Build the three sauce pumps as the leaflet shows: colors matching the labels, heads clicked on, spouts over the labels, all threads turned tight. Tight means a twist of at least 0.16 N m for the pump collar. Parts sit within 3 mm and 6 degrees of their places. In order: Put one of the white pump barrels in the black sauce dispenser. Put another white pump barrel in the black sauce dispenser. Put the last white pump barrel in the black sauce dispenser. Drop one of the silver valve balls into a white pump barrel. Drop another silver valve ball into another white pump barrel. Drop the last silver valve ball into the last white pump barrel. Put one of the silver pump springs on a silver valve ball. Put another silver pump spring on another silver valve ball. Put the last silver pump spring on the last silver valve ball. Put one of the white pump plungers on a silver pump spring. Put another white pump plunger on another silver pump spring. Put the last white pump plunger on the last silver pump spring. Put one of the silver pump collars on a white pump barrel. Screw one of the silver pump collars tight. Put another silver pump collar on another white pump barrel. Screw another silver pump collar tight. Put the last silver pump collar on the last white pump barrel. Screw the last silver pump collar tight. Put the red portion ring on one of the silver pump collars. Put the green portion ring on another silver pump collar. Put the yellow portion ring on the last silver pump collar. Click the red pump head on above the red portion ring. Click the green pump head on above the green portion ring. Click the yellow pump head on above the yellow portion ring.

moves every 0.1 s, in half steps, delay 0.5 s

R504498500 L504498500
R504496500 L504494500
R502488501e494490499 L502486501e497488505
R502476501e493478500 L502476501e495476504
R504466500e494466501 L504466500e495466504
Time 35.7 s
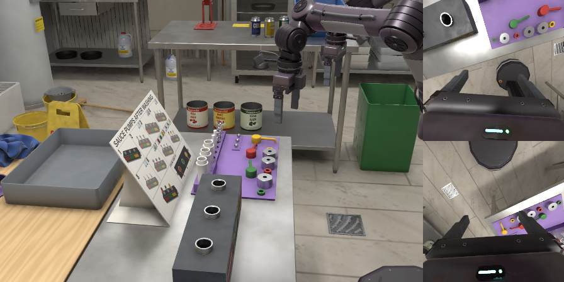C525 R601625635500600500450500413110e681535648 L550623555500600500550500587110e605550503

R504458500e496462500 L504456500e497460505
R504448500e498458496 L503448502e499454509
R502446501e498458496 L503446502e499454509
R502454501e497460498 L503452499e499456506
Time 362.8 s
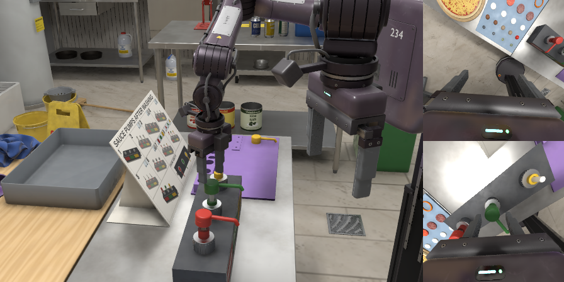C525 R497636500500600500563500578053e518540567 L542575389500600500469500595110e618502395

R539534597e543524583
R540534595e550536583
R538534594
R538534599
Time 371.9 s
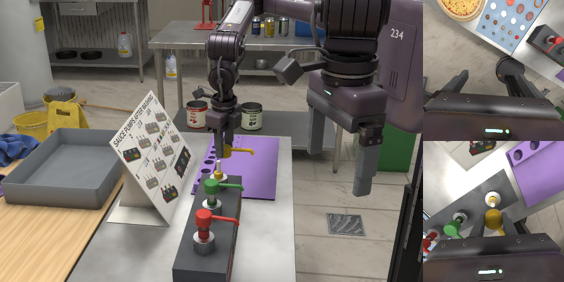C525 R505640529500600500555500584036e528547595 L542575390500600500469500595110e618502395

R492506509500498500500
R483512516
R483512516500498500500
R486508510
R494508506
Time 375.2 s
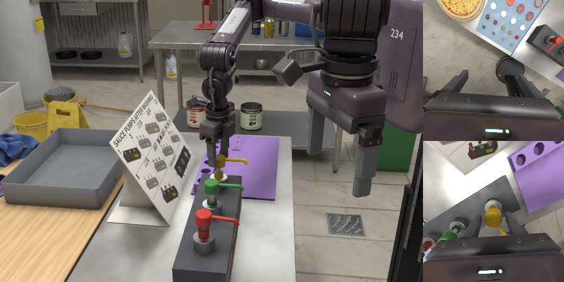C525 R502643532500600500553500585053e528550595 L542575390500600500469500595110e618502395

R554486496e506480499
R527496498
R507500500
hold
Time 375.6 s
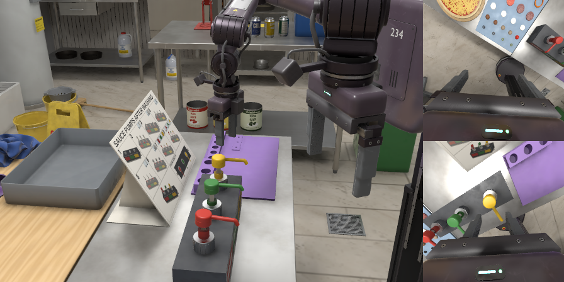C525 R512629530499600500553500585053e532538598 L543575390500600500469500595110e618502395

hold
hold
hold
R503498502
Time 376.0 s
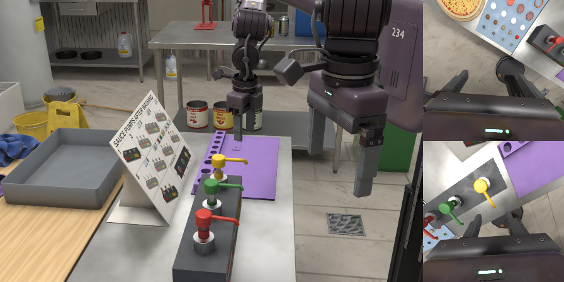C525 R519627530500600500553500585053e533535598 L542575390500600500469500595110e618502395

R503498502
hold
hold
hold
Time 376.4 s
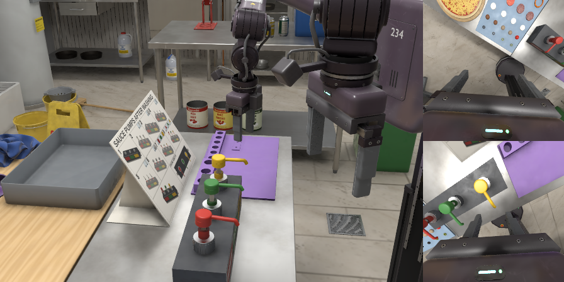C525 R519627530500600500553500585053e533536598 L542575390500600500469500595110e618502395

hold
hold
hold
hold
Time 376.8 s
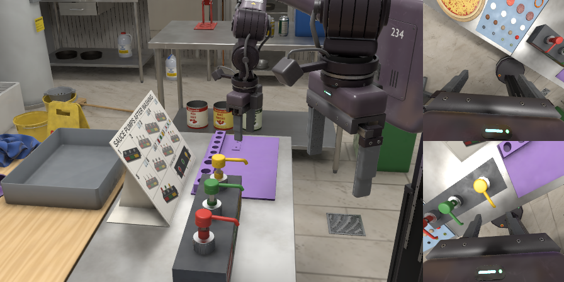C525 R519627530500600500553500585053e533536598 L542575390500600500469500595110e618502395

hold
hold
hold
hold
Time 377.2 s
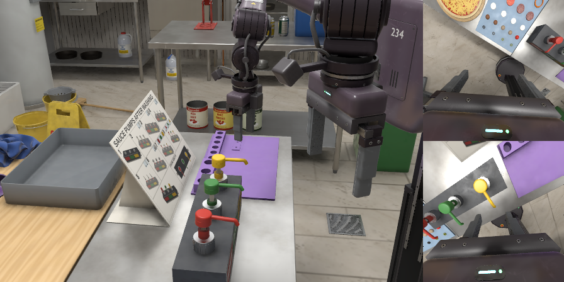C525 R519627530500600500553500585053e533536598 L542575390500600500469500595110e618502395

done
